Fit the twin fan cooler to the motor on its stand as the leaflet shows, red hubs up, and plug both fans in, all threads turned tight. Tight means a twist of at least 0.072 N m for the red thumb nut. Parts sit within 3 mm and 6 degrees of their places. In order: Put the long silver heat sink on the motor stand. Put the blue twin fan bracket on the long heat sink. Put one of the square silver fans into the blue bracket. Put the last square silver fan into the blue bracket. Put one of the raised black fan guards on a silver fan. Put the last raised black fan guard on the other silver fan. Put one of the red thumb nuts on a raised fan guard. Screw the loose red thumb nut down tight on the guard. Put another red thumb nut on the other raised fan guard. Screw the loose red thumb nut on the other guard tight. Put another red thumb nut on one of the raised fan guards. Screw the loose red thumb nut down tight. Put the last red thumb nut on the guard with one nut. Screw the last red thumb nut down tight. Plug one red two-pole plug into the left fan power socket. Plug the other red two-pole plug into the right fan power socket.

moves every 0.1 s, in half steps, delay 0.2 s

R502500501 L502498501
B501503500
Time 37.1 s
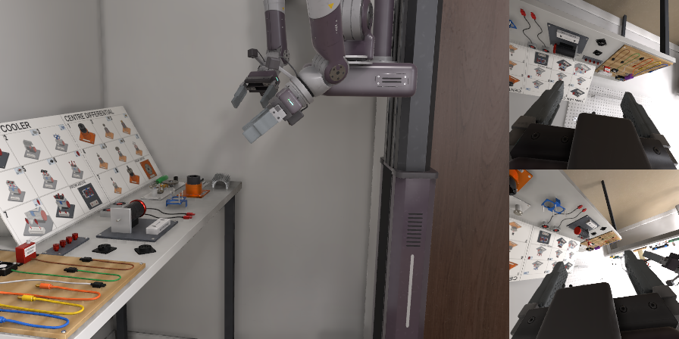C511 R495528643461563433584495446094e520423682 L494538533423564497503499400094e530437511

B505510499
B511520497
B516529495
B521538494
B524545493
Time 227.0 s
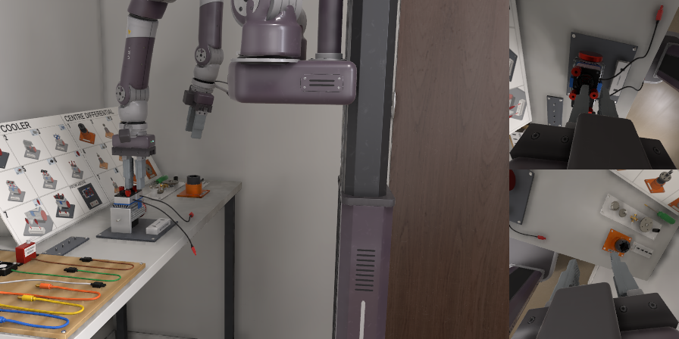C511 R455550628479597514462479590052e479425614 L425575567499600501600501491019e447454548

L501498498500394500500
L501498498500396500500
L501498498500396500500
L501498498500394500500
L501498498503394499500
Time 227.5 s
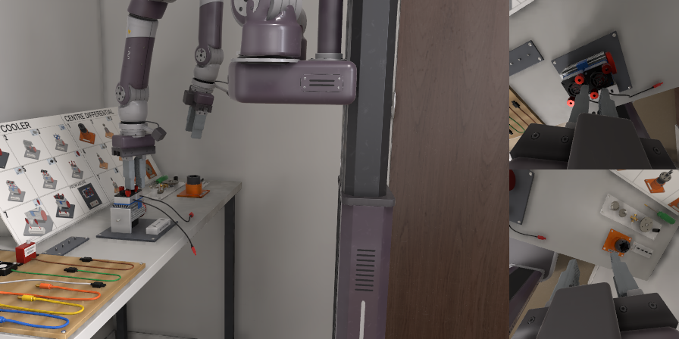C511 R455550628479597514462479590052e479425614 L425575567499600500563500577019e447454548

L501498498503394499500
L502498497500396500500
L501500498500396500500
L501500498500396500500
L501498498500394500500
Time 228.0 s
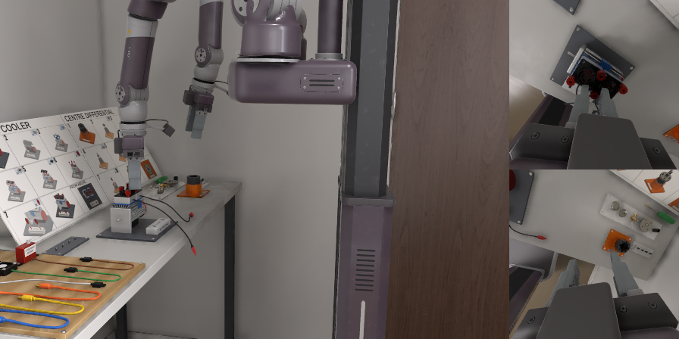C511 R455550628479597514462479590052e479425614 L425575567499600501471499596019e447454547

L501498498500396500500
L501498498503396499500
L504498498502394501500
L504498498500396500500
L502498497500396500500
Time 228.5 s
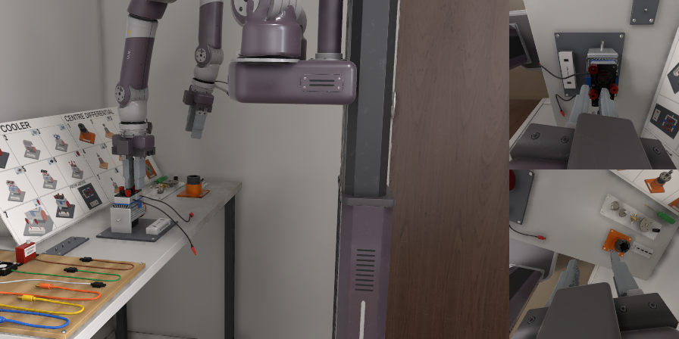C511 R455550628479597514462479590052e479425614 L424575567499600501404499528019e447454547

L501498498500404500500
L501500498500418500500
L501500498500450500500
hold
L501498498502498501500
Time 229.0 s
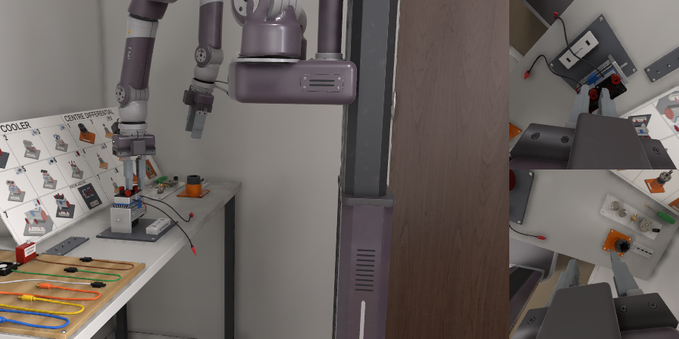C511 R455550628479597514462479590052e479425614 L425575567499600500415500447019e447454547

hold
hold
L502498497500500500491
L503498499
L501498498
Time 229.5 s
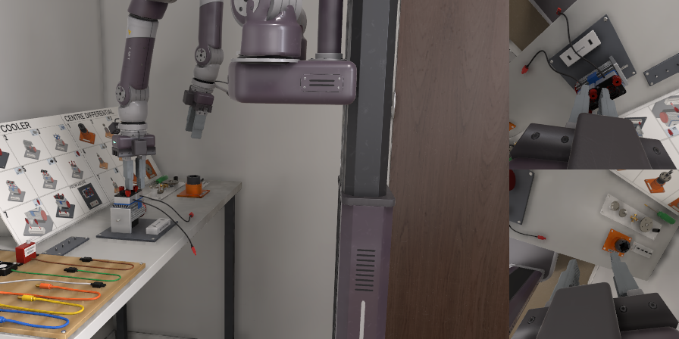C511 R455550628479597514462479590052e479425614 L424575567499600501417500444019e447454547

hold
L502496497500506500494
L504496498500536500494
L503498499500568500494
L501498498500590500500
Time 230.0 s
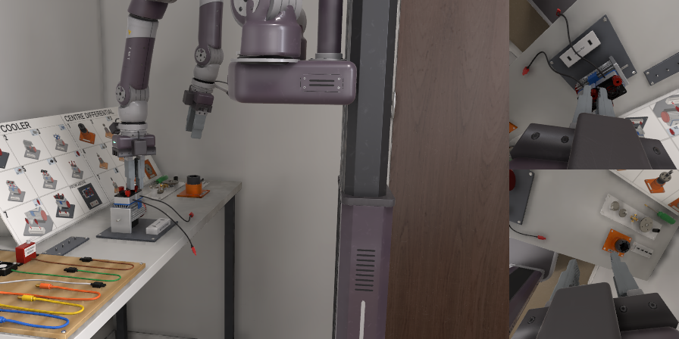C511 R455550628479597514462479590052e479425613 L425575567499600501414500448012e447454547

L501498498500600500500
L501498498500602500500
L501498498500606500500
L501498498500606500500
L501498498500604500500
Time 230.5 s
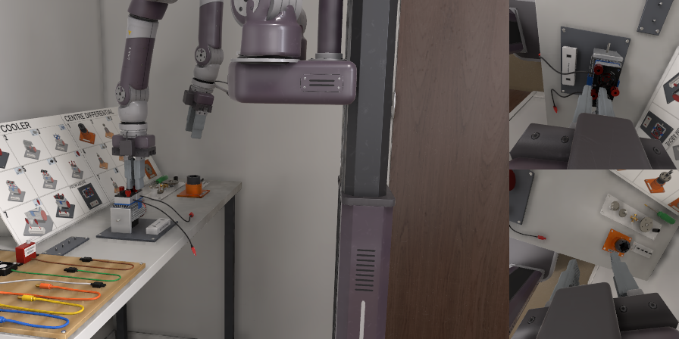C511 R455550628479597514462479590052e479425614 L425575567500600501405499533012e447455547

L501498498502606501500
L501498498500604500500
L501498498499604502500
L502498497499606502500
L502498497500606500500
